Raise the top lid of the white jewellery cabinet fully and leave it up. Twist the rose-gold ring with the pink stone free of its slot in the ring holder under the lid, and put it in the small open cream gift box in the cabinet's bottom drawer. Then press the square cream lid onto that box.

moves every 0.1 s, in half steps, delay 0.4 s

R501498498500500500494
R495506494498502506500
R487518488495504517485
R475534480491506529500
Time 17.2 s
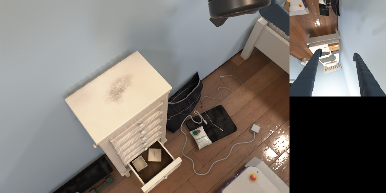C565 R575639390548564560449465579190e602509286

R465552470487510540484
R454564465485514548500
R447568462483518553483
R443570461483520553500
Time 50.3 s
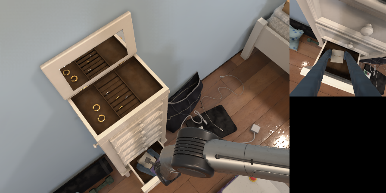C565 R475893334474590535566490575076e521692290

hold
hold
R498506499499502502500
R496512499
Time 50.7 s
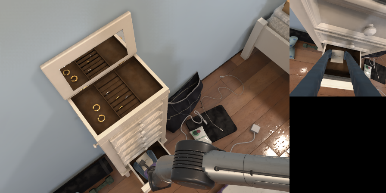C565 R473893334479589540575489565076e521693286

R498514499
R497508501
R500504506
R501500509
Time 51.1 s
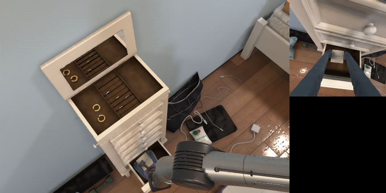C565 R473895334479589540576489564076e522695286

R501498511
R501498511
R501500509498500499500
R502502507494500500500
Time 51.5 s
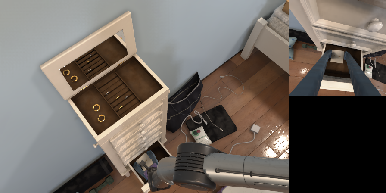C565 R472896335478589540576490564076e523697287

R501502504491500501500
R501504503489500501500
R499506502489500501500
R499506502489500501500
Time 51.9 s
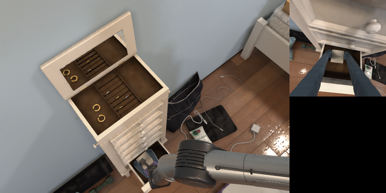C565 R473897337479590539576490565076e523697290

R501506503489500501500
R501506503491500501500
R501508503
R502508501
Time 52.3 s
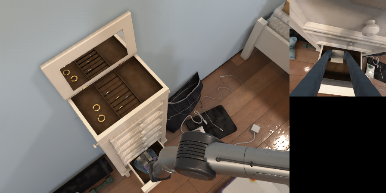C565 R473898338478592532576495565076e525697296

R502508501500500500497
hold
hold
hold
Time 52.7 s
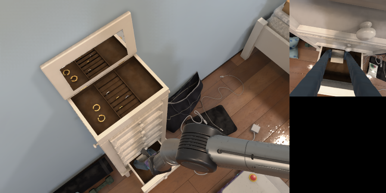C565 R472899338477594527576499565077e526697300

hold
R500498500500500500500
hold
hold
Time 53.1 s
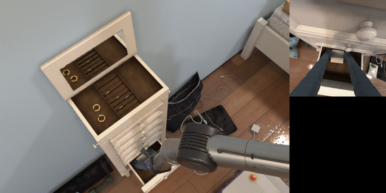C565 R472900338477594527576500565076e526697300

hold
R500496500
hold
hold
hold
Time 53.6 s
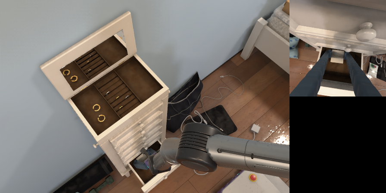C565 R472899338477594527576500565076e526697300

hold
R501498498500500500509
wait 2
R500496500
R503492499502500501500
R508482494
R514466488
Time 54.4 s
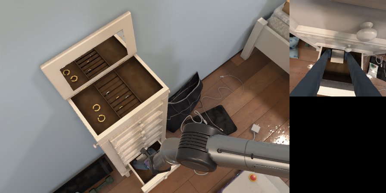C565 R472900338478594527576500565085e526697300

R516444484
R522426482
R527412479
R528406477501502496512
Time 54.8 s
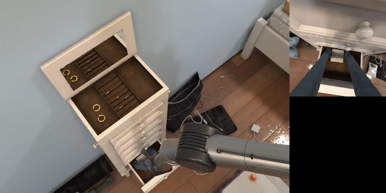C565 R474896337477593527576500565085e524693299

R528408477
R527414479501500496514
R524426482
R519442487499502496504
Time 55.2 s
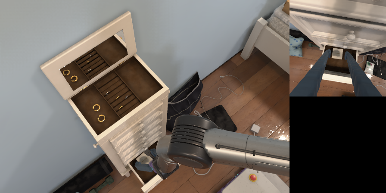C565 R479877331476593528576500565097e517674298

R513460492
R509476497
R503488499
hold
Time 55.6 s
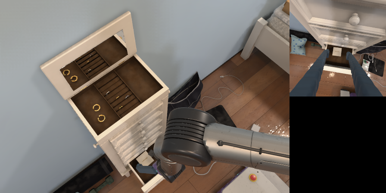C565 R483863328476593528576500565110e514657296

R503498499500500500500
hold
hold
R500496500
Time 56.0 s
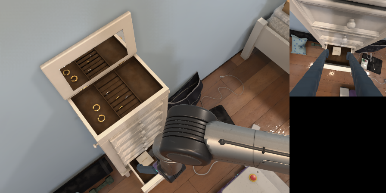C565 R484861327478593528576499565110e514654296

hold
hold
hold
hold
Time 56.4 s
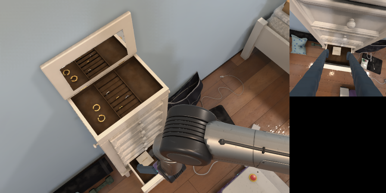C565 R484861327478593528576499565110e514654296

hold
hold
hold
hold
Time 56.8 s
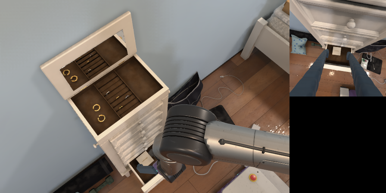C565 R484861327478593528576499565110e514654296

hold
hold
hold
hold
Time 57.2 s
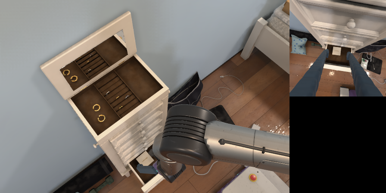C565 R484861327478593528576499565110e514654296

done
